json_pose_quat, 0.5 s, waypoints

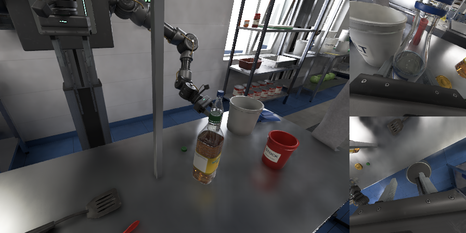R 459 0 392, 0 0 -100, -25 -97 0, 59. L 512 571 93, 84 40 -38, 43 -90 0, 65. Camera 1049 5 533, -74 43 -52, 48 88 5
{"right": {"position": [0.459, 0.000, 0.392], "rotation": [0.000, -0.992, 0.128, -0.001], "gripper": 0.059}, "left": {"position": [0.512, 0.571, 0.093], "rotation": [0.123, -0.809, -0.182, -0.545], "gripper": 0.065}}

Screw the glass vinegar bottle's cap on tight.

{"right": {"position": [0.459, 0.001, 0.392], "rotation": [0.000, -0.990, 0.141, 0.000]}, "left": {"position": [0.512, 0.556, 0.119], "rotation": [0.113, -0.810, -0.172, -0.549], "gripper": 0.055}}
